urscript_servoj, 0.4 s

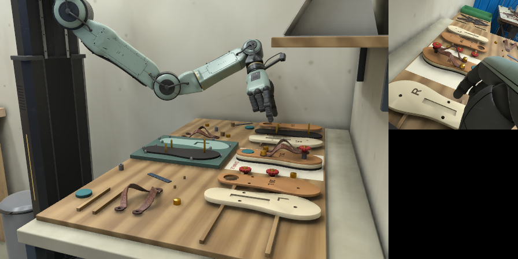R joints -44 46 72 -46 -110 102, 674 358 100, 34 11 -94, 33 -94 1, 52, tips 19 7 149, 20 105 150, 8 53 89, -13 49 80. Torso joints 566. Base. Camera 1212 -689 343, -63 74 -25, 76 65 0
servoj([-0.7679, 0.7963, 1.2528, -0.7947, -1.9167, 1.7876])
rq_move(139)
set_thumb([0.019, 0.007, 0.149])
set_index([0.020, 0.105, 0.150])
set_middle([0.008, 0.053, 0.089])
set_ring([-0.013, 0.049, 0.080])
set_torso([0.566])
set_base([0.000, 0.000, 0.0000])

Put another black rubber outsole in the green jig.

servoj([-0.8069, 0.9727, 0.8753, -0.7490, -1.7985, 1.9569])
set_base([0.000, 0.000, -0.0003])
